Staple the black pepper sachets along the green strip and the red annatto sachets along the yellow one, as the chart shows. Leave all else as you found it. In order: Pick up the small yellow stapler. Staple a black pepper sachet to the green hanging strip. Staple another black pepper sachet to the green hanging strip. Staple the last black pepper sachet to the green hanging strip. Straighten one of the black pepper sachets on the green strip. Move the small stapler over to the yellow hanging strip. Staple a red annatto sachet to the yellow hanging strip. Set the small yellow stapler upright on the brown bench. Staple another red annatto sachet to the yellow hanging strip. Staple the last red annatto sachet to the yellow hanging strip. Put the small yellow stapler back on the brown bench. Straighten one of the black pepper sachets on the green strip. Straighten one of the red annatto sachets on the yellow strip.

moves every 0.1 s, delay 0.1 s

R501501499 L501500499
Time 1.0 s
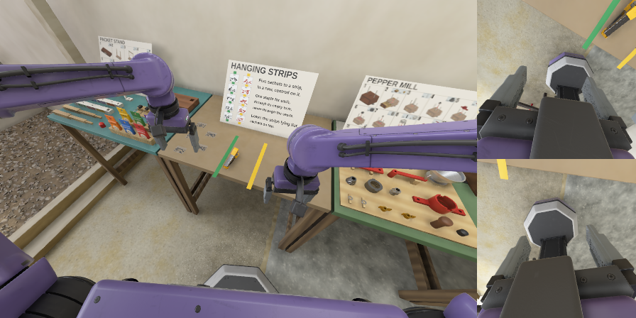C550 R536609302500600500600500494094e606522262 L457594339500600500600500493094e405527276

L501500500 B500500503
B500500512
B500500525
L499501499 B500500539
R498500498 B500500551
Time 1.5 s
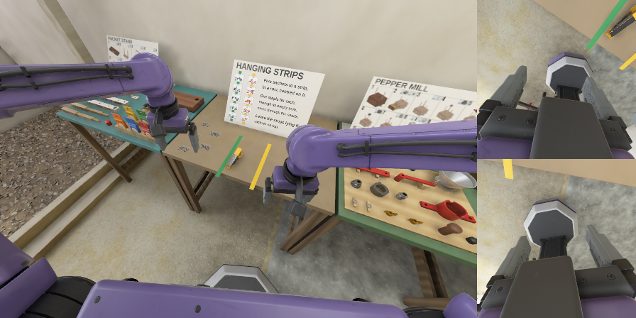C550 R534610301499600499600501493094e602522261 L455594338500600499600500493094e401527274

L493500495 B500500561
R492498495 B500500570
B500500576
B500500580
B500500582
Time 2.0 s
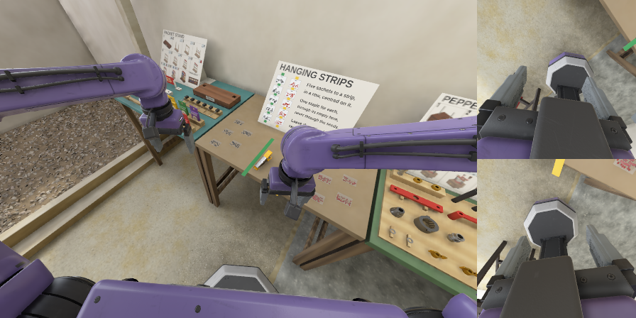C550 R533609300501600500600499494094e601521261 L453594337501600500600499493094e400528273

B500500582
B500500580
B500500575
B500500569
B500500560
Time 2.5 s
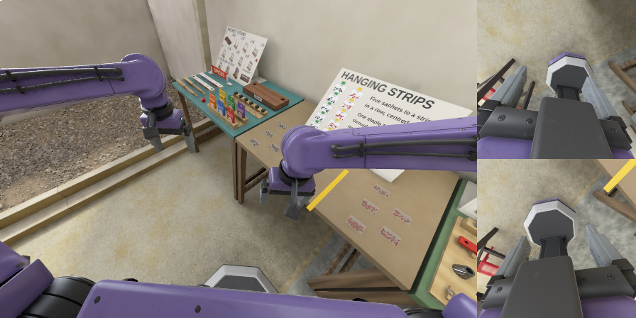C551 R532609300500600499600500494094e600521260 L453594337500600500600500493094e398528272

B500500550
B500500538
L501500499 B500500525
B500500512
R501501498 L502500499 B506500503
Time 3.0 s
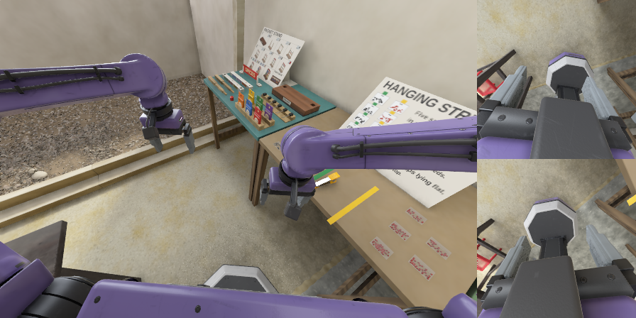C551 R532609300500600500600500494094e600521260 L453594337500600500600500493094e398528272

R502501499 B519500500
B535500499
B548500499
R500502503 B557500499
B561500500
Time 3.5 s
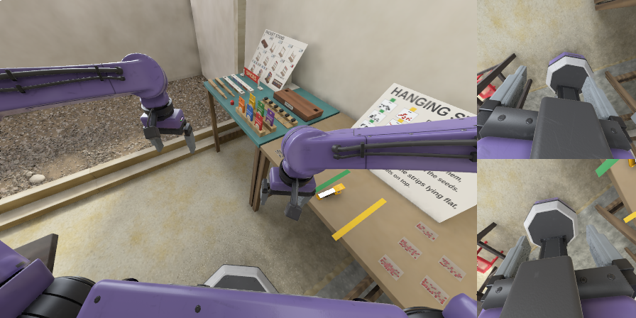C551 R532609300500600500600500494094e600521260 L453594337500600500600500493094e399527272

B559500500
B551500500
B540500500
B525500500
L499499496 B510500499
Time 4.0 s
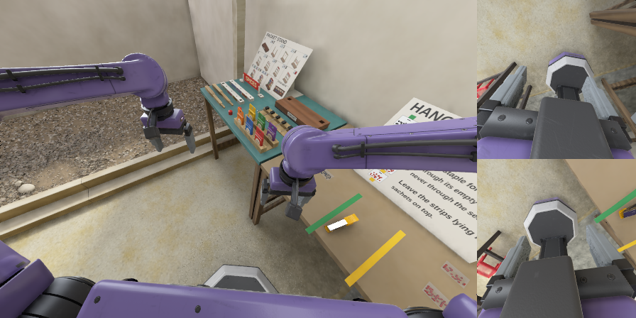C551 R532609299500600499600500494094e600520259 L453594337500600499600500493094e398527271

B501500493
B498500482
B499500470
L502502501 B500500459
R502502500 B500500449
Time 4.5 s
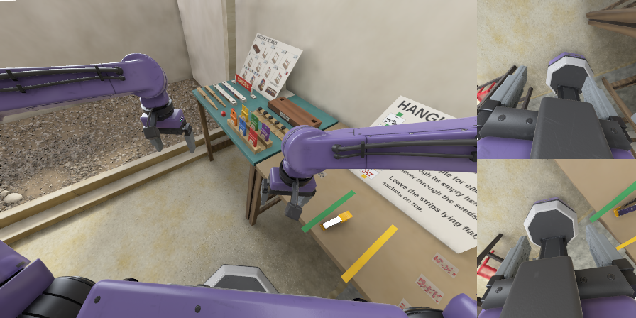C551 R532609300500600500600500494094e600521260 L453594337500600500600500493094e399527272

L502500499 B500500440
L502499497 B500500432
R501500498 B500500426
B500500421
B500500417
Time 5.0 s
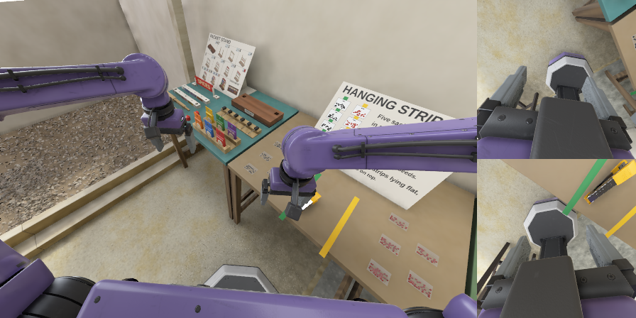C551 R533609300500600500600500494094e600521260 L453594337500600500600500493094e399527272

L501500499 B500500415
B499500412
R501501499 B498500413
B499500416
B500500422
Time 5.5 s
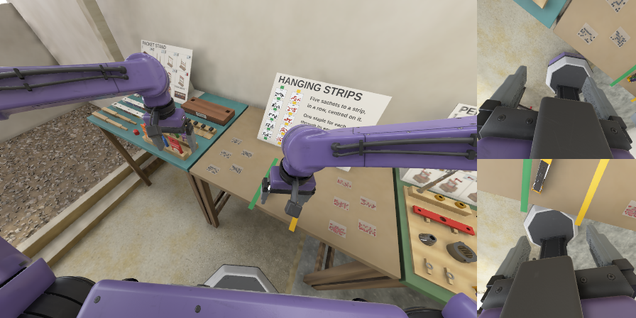C550 R533609302500600500600500494094e599521265 L453594340500600500600500493094e399527277

B501500428
B501500435
B501500443
R500499499 B500500452
L499500500 B500500463
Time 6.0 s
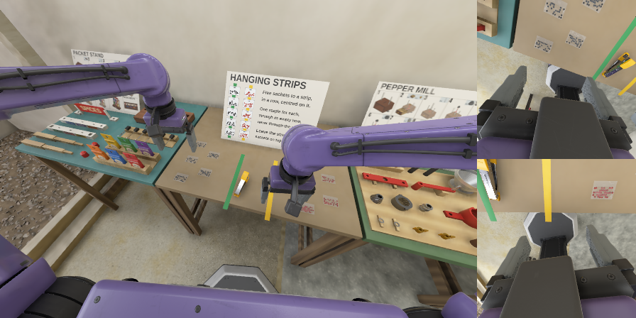C550 R533609302500600500600500494094e599521264 L453594340500600500600500493094e399527277

L498501500 B500500474
R499499500 L498500499 B500500485
L498500499
R499500500
R499500500
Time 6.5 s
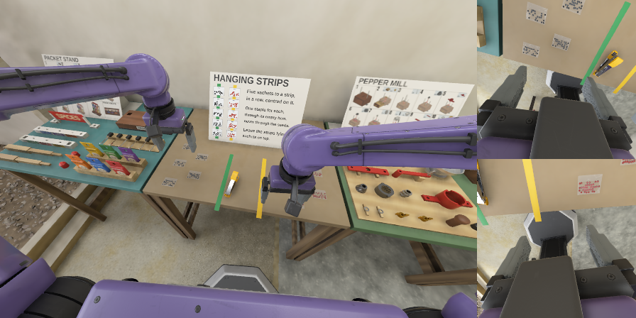C550 R533609302500600500600500494094e599521264 L453594340500600500600500493094e399527276

hold
hold
hold
R492503499500500505460 L503501500500506500468
R481506499499499512460 L506504500500514500500
R462513498499498524460 L513508500500528501500
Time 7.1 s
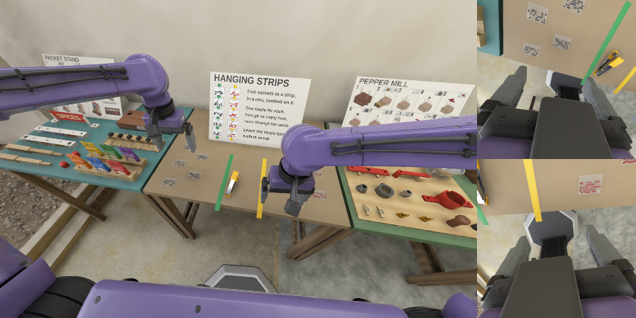C550 R532610302498600500600502494079e600522265 L453594340500600500600500491079e399528277

R445518497498497535466e525538524 L518511500499541501500e502512517
R432522496498496545500 L524514499499552501500e503516522
R424522496497496550500 L526516500499558501500e504519524
R422522495497496553500 L528517499499561501500e506519525
R424521494498497553500 L528517499499562501500e507519524
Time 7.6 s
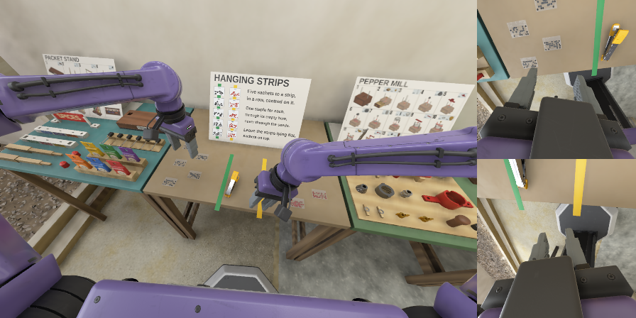C550 R510617301453588495588547497030e608539277 L461599339498600499579501438062e401533284

R434522494500501551500 L528517499499563501500e508519524
R445522494503506546500 L528516500499562501500e509520523
R458520495506514539500 L526515500499559501500
R469518496508521531500e478519523 L524514500500555500500
R477517497509528525500e465506528 L523514499500553500500
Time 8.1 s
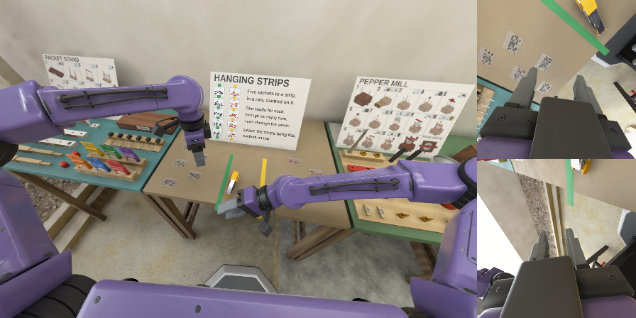C550 R486625299412547500547588496030e609565288 L471605339496600500510500401062e404540293

R483519499510533523500e462525530 L524515499500555500500
R488524501510537522500e462558528 L526516500501558501500e508515514
R492527500511539522500 L529517501501561501500e511524519
R494525497510537521500 L530517500501562500500e512526519
R496522495508532517500 L530517500501563500500e511529519
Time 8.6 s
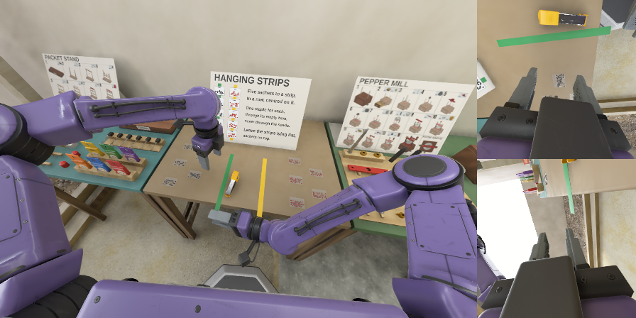C550 R479632298410515542515599496030e596584297 L481611339496600503440500420062e409548300

R497516495505524513500 L529517500501563500500e513529518
R499510496503515508500 L529516500502563500500e512529516
L529516499502562500500e513529515
L528516499502561500500e515529514
L525515499501554500500e512526511
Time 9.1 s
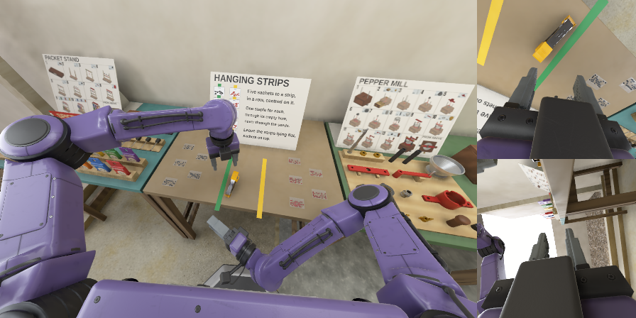C550 R478638297423500564500600500030e590603294 L491617339500600506401500489062e414559306

R500500500 L520512500501543500500e512521509
L514508500501530500500
hold
hold
hold
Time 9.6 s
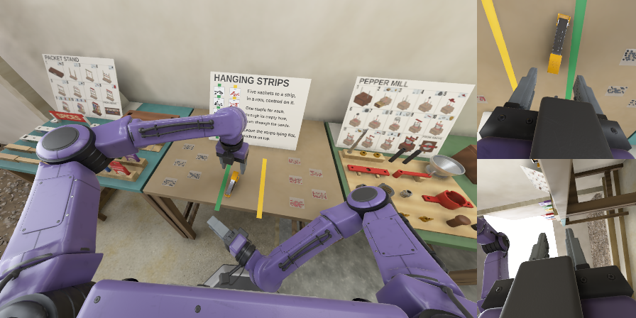C550 R478638297423500564500600500030e590603294 L498621339502600506407500536062e417564308

L500500500500501500500
L500500500
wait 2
L501505499
L501511498500499500472
L502518498
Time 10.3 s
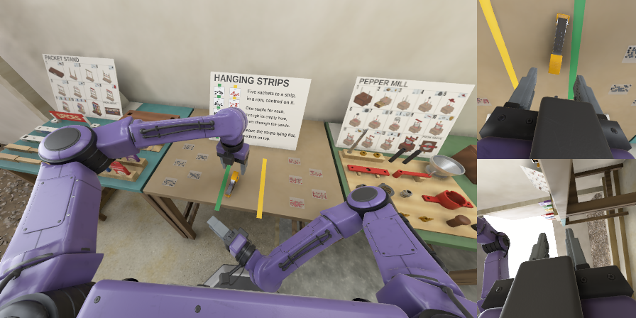C550 R479638297423500564500600500030e590603294 L498622339502600506407500538047e417565309

L502522498500498499500
L502522498
L501519498
L501512499500500500500
L500507500
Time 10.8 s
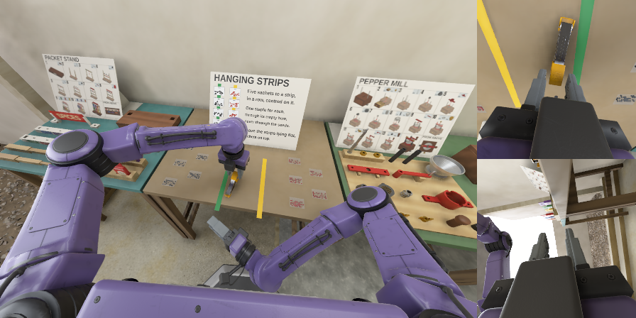C550 R479638297423500564500600500030e590603294 L499629338503600506407500536034e418568309

hold
L500501500
hold
L500500500500500500466
hold
hold
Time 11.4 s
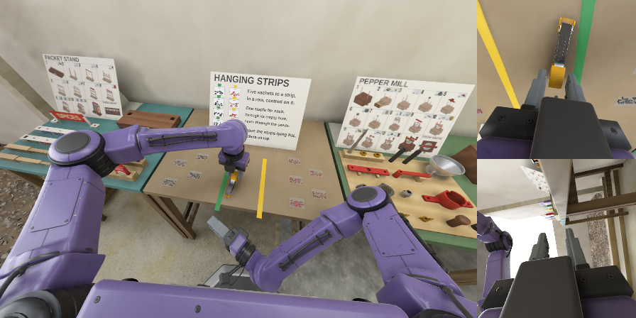C550 R479638297423500564500600500030e590603294 L499630338503600506407500537020e418568309

hold
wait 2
L500492499e500500500
L499485498500497500500
L498483495500486500500
L497486491500472500500
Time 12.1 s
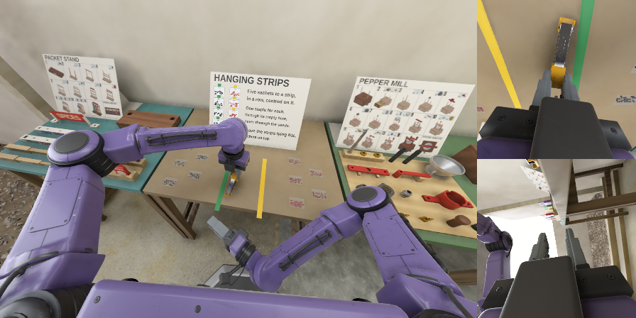C550 R479638297423500564500600500030e590603294 L499627338503600507406500534020e417567309

L496492487500458500500e500477496
L495496484500449500500e501478496
L494498482500445500500e501477495
L494499480499444500500e501475494
L494499479499443500500e503475494
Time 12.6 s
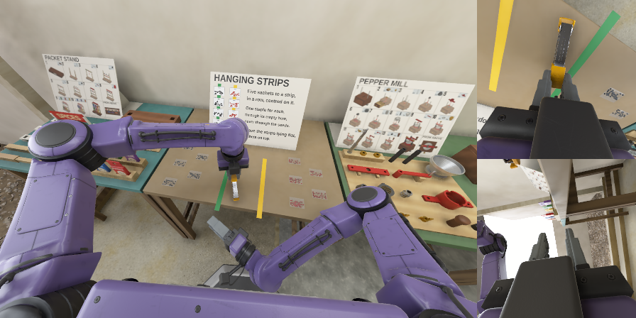C550 R479638297423500564500600500030e590603294 L497625332499600507404501473020e417558307

L494499479499443500500e503474493
L494499480500442501500e504474493
L494500481500442501500e505474492
L494500481500442500500e505475491
L495500481499443500500e505475490
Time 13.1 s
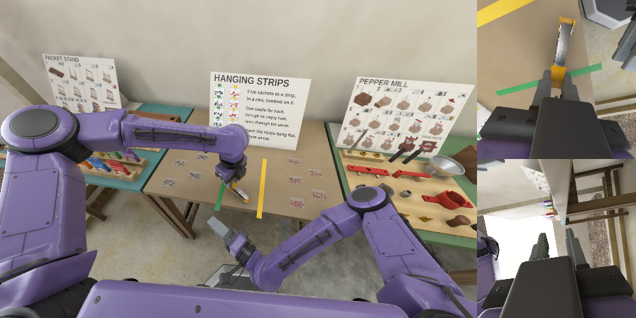C550 R479638297423500564500600500030e590603294 L495625325494600504448500415020e419549305

L495499481499443500500e505476490
L495499482499446500500e505477490
L496499485500454500500e504481491
L497500488500465500500
L498500493500478500500
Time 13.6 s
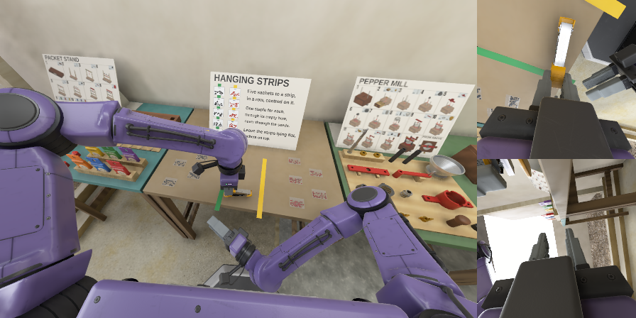C550 R479638297423500564500600500030e590603294 L493625319493600499512500401020e420541301

hold
hold
hold
hold
hold
R502500508
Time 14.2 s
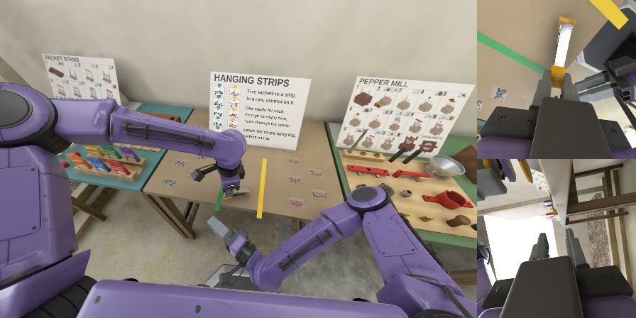C550 R479638297423500564500600500030e590603294 L493625318493600498521500402020e420539300

R504500516
R505500523
R506500525499501500500
R505500522
R504500518
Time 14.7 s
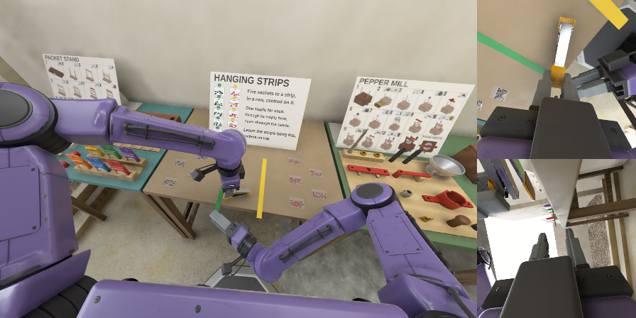C550 R480638304423500564500600500030e592599295 L493625318493600499521500402020e420539300

R503500512 L500502500
R502500507500500500470 L501505500
L501508500
L501510500500501500500
R500500500 L501510500
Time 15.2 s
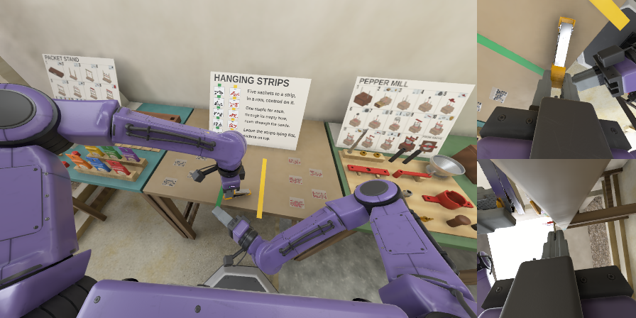C550 R481638307423500564500600500002e592597296 L493627318493600498521500402020e421540301

L500510500
hold
L500504499
hold
hold
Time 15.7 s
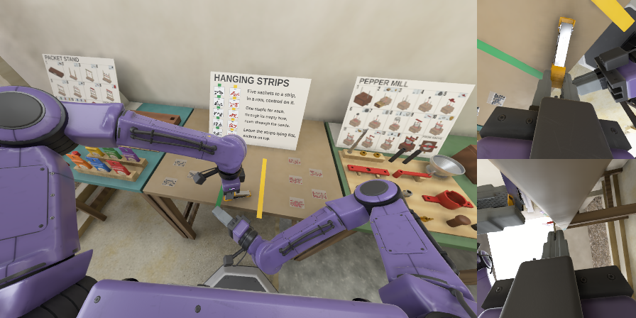C550 R481638307424500564500600500002e592597296 L493629318493600499520500402020e421541302

L500500500
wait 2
R500497500
R500494500
R500491500
R500491500
R500493500 L496500501
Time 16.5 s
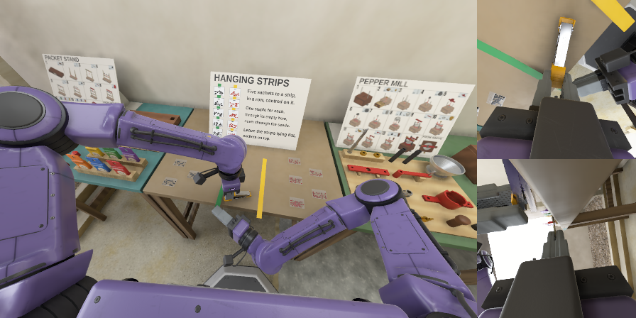C550 R481636307424500564500600499002e593596296 L493630318493600499520500402020e421541302

L493500501
L489500502
L487500502
L487500504500497500500
L489500506500493500500e491502498
